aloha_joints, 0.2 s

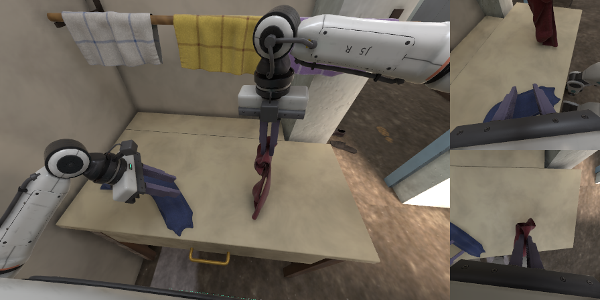R joints 101 18 -93 90 -80 98 82, 452 -75 1005, -3 -13 -99, -19 -97 13, 9. L joints 1 38 -1 129 64 -89 -28, 389 192 878, 28 -50 -82, -87 -49 0, 44. Torso joints 372. Base. Head 6 49. Camera 148 8 1338, 66 7 -75, 10 -100 0
[0.013, 0.669, -0.022, 2.258, 1.110, -1.558, -0.484, 0.34, 1.770, 0.317, -1.626, 1.564, -1.394, 1.714, 1.432, 0.07, 0.372, 0.000, 0.000, 0.000, 0.099, 0.850]

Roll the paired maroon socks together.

[0.013, 0.669, -0.023, 2.258, 1.109, -1.559, -0.483, 0.34, 1.775, 0.311, -1.624, 1.557, -1.390, 1.722, 1.427, 0.03, 0.372, 0.000, 0.000, 0.000, 0.099, 0.849]
